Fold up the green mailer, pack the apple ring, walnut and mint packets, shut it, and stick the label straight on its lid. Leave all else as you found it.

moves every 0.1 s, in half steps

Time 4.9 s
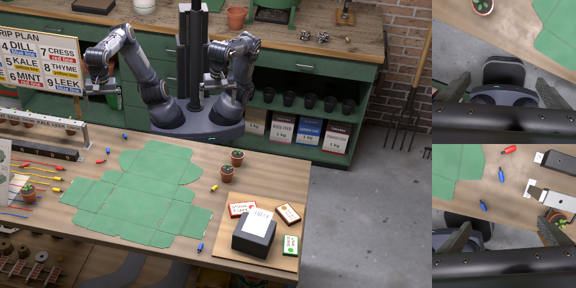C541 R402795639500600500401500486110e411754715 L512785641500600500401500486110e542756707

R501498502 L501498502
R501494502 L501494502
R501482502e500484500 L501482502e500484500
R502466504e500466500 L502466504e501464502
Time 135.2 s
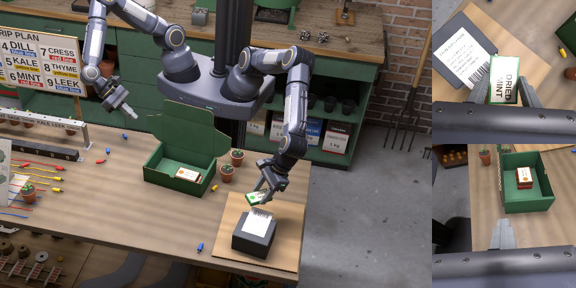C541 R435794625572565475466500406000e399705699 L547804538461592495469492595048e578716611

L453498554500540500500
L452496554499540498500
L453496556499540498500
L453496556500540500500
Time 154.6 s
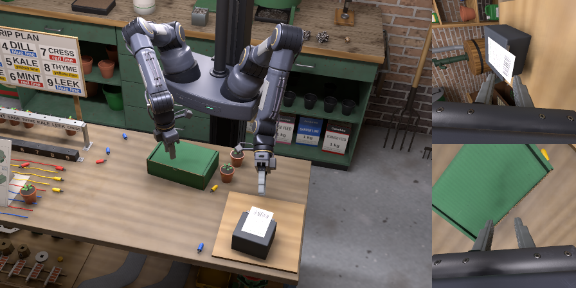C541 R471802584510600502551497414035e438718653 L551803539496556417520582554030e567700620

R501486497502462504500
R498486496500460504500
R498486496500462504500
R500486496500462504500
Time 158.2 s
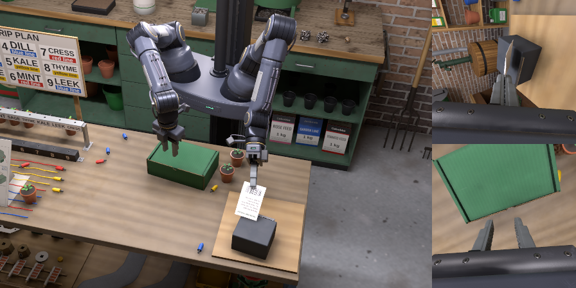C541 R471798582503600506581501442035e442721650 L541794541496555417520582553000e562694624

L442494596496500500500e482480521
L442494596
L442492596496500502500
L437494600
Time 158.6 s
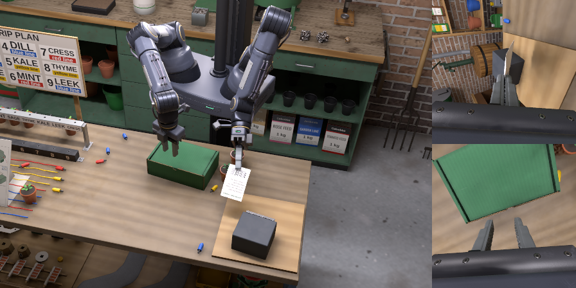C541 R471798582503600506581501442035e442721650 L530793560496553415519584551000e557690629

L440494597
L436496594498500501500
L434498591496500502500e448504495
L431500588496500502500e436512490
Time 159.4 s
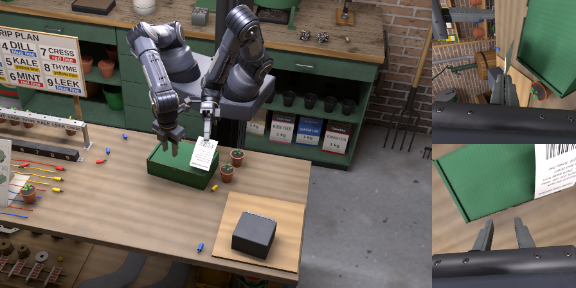C541 R471798582503600506581501442035e442721650 L501793596495548413518586547000e530692630

L423504581496500502500
L421504582496500502500e406526527
L428502578496500502500e416526530
L454502551
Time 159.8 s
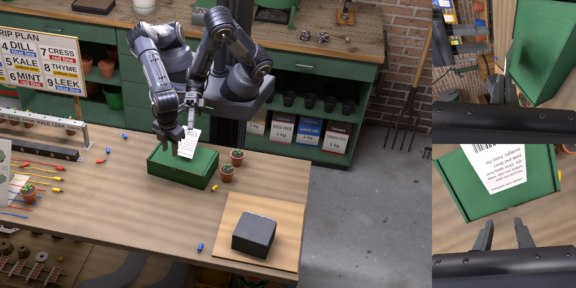C541 R471798582503600506581501442035e442721650 L486794612494546411517588545000e511696636

L482500521498500501500
hold
hold
hold
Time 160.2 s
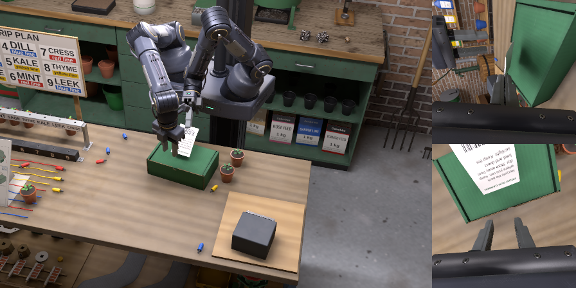C541 R471798582503600506581501442035e442721650 L485794613494546411517588544000e508697637

hold
L503500501
hold
hold
hold
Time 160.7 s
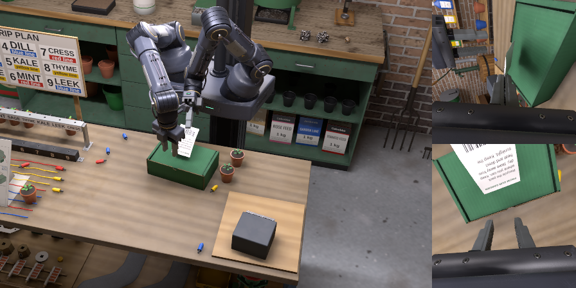C541 R471798582503600506581501442035e442721650 L485794613494546411517588544000e508697637

L492508477
R503504505 L486520456
R515528515 L488530459
R526556529 L493532483
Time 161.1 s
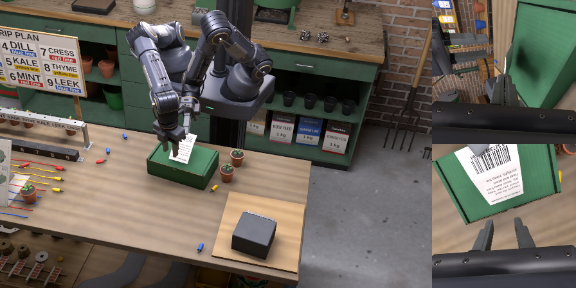C541 R472800583503600506581501442035e442721650 L483798606494546411517588544000e507700633

R533570537 L501538506502500499500
R530570536 L508544520505500497500
R519558524500498500500 L508546523515500494500
R508542511 L507544517523500492500e510512477
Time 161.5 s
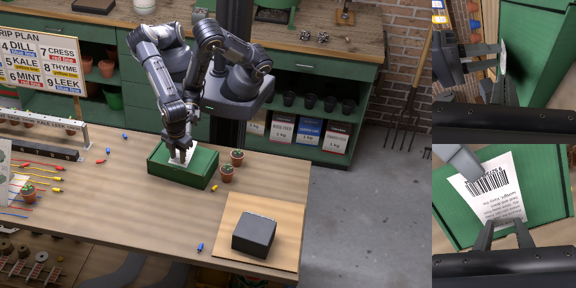C541 R477814590503600506582501442035e442723649 L484807609495550414519585549000e502706632

R502522504 L503528510518500495500e517506480
L503510505508500498518
hold
hold
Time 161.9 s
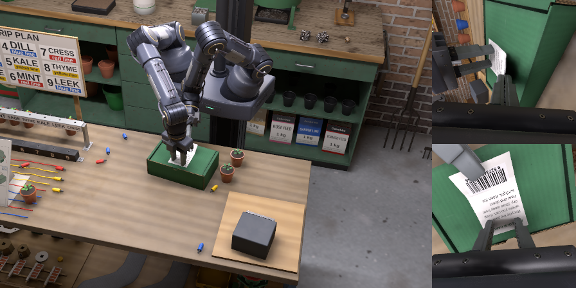C541 R478816590503600506582501442034e442724649 L484811609497557418521581555000e504707629

hold
hold
hold
R502506504 L501496506
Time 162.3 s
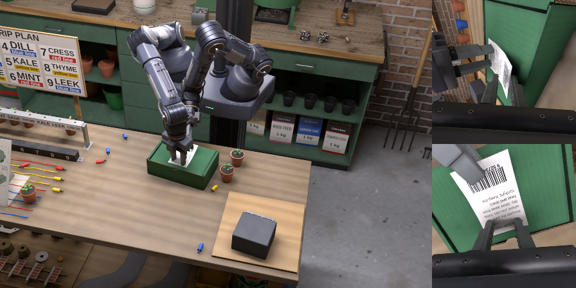C541 R478816590503600505582501442034e442724649 L484811610497557418520581555018e504707629

R502492508 L502482526
R507476517 L508466545500500500522
R516474539 L536456535500496500500
R522486556 L569460507499490498500
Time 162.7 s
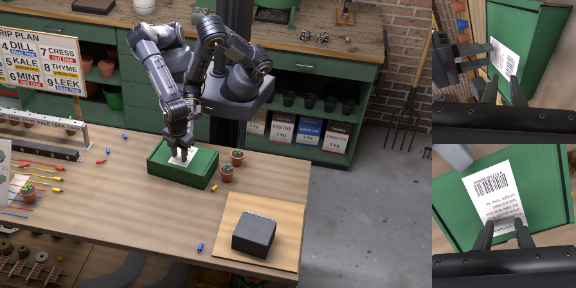C541 R479813593503600506582501443035e442720651 L487805616497557418520581556018e506702633

R517512545 L594470476500486500500e566468484
R508528523 L602476458500484500500e580470476
R501524506 L594478442500484500500e593470479
R502506504 L584474427499484498500e604468487
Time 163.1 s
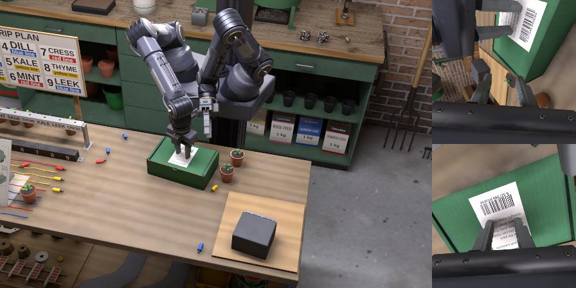C541 R481816599503600506582501443034e441718652 L506800608506557418514581557040e522695630

R502492508 L576472417500484500500
R507476517 L572472413500484500500
R514474540 L568472415498486501500
R521486557 L564472419497486499500
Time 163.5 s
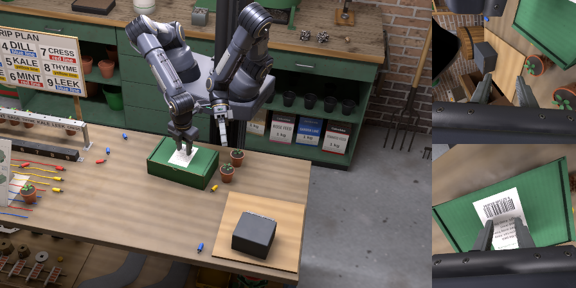C541 R483813603503600506582501443035e441714654 L521795590515557419508580559040e543689631

R516512548 L543480448
R508528525 L515492481
R500524509 L499498498500500500500
R499510503
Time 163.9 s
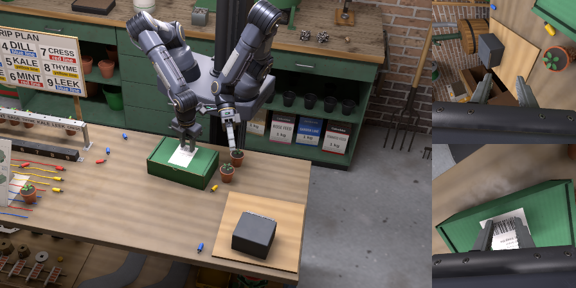C541 R485815609503600506582501442035e441713655 L527792583518557420506581559040e548687632

R499508503
hold
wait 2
R496482502500500500535
R488456502
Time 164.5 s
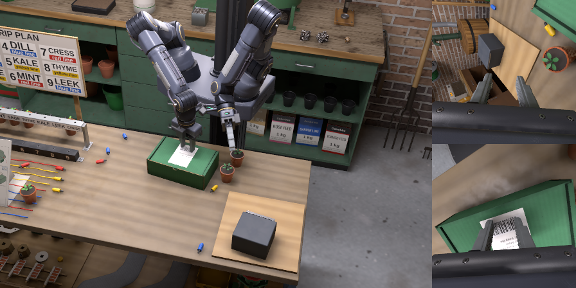C541 R485815609503600506582501443035e441712655 L527792583518557420506581559040e548687632

R461436495498500496500
R434434494498500492500
R413434489497500490500
R412440492497500490500
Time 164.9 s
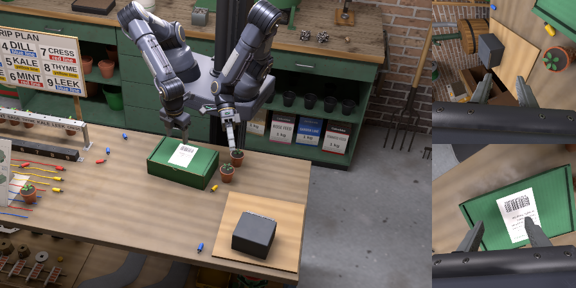C541 R473802607507600504582497443070e431707663 L526792583518557420506581559040e548687632

R413440489497500490500
R411440490497500490500
R413440489496500493500
R417444492496502493500
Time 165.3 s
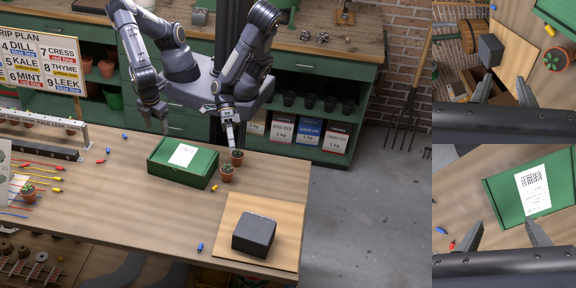C541 R455789604514599502581490443070e421704672 L526792583518557420506581559040e548687632

R448464495497500495500
R479486499
hold
hold
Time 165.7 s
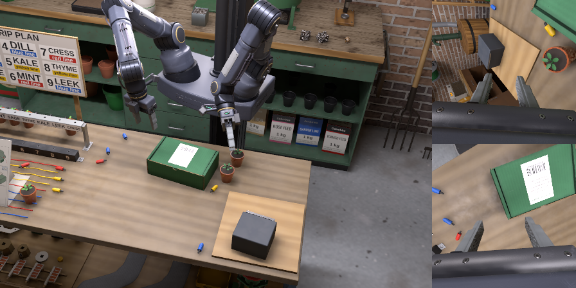C541 R448785604516599501581487443070e417703675 L526792583518557420506581559040e548687632

hold
hold
hold
hold
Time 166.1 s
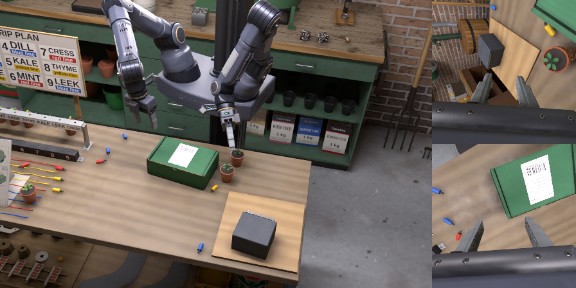C541 R448785604516599501581487443070e417703675 L526792583518557420506581559040e548687632

hold
hold
hold
hold
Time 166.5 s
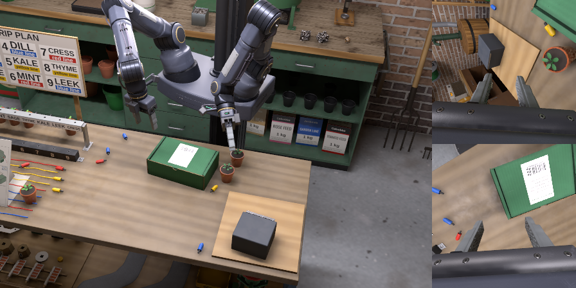C541 R448785604516599501581487443070e417703675 L526792583518557420506581559040e548687632

done
